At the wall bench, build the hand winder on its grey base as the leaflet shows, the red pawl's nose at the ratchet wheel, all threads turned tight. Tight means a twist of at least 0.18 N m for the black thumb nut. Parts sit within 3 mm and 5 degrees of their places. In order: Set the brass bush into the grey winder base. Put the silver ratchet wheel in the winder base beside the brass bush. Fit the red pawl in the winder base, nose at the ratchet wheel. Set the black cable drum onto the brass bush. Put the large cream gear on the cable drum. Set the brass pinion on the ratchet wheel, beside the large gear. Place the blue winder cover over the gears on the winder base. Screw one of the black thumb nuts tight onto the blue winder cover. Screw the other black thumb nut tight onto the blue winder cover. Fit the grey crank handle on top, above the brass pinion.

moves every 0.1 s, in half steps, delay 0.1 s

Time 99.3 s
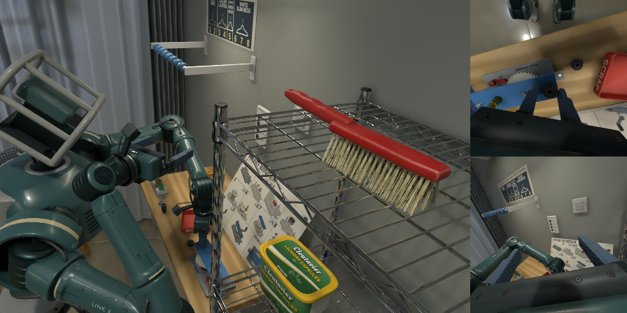C528 R467586424547507588588501453110e477641348 L482695460500600502493498600036e449618524

L500500500499388503500
L500500500501390502500
L500500500501390502500e500488496
L500500500500390500500
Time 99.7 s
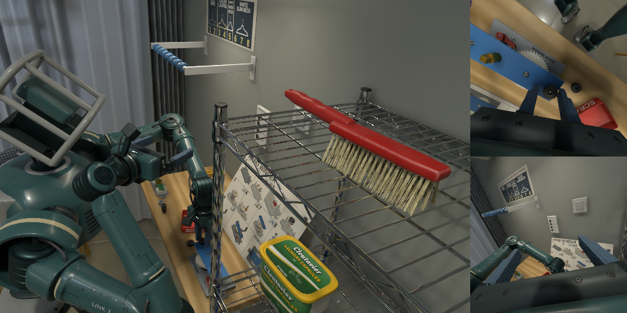C528 R467586425547507588588501453110e477641348 L482695460500600501416499554036e449617523

L500500500500390500500
L500500500498390501500
L502500499499390503500e501488493
L500500500501390502500
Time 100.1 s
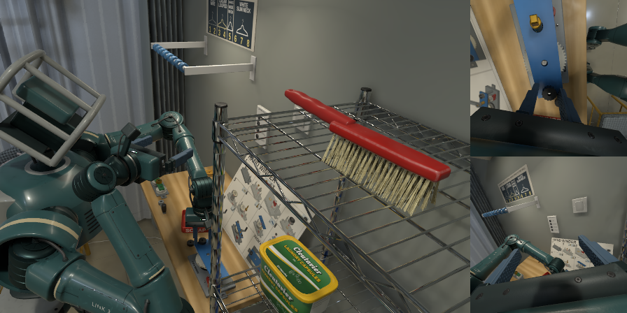C528 R467586425547507588588501453110e477641348 L482695460500600501403500474036e449615523

L499498498501390502500
L499500498498390501500
L500500500500390500500
L500500500501390502500e501484491
